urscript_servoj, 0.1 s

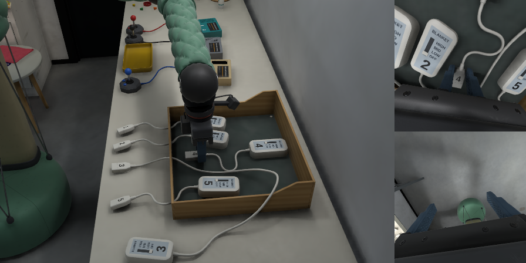R joints 103 22 -88 88 101 -97 67, 810 31 303, 0 0 -100, 0 -100 0, 110. L joints -25 83 22 88 83 -85 88, 580 861 14, 0 0 -100, 100 4 0, 25. Torso joints 592. Camera 1351 812 716, -77 4 -63, 8 100 -3
servoj([1.7890, 0.3925, -1.5342, 1.5434, 1.7651, -1.6900, 1.1656]) # right
rq_move(0) # right
servoj([-0.4450, 1.4457, 0.3755, 1.5392, 1.4572, -1.4861, 1.5338]) # left
rq_move(197) # left
set_torso([0.592])

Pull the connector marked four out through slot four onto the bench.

servoj([-0.4343, 1.4381, 0.4062, 1.5487, 1.4483, -1.5286, 1.5295]) # left
rq_move(227) # left
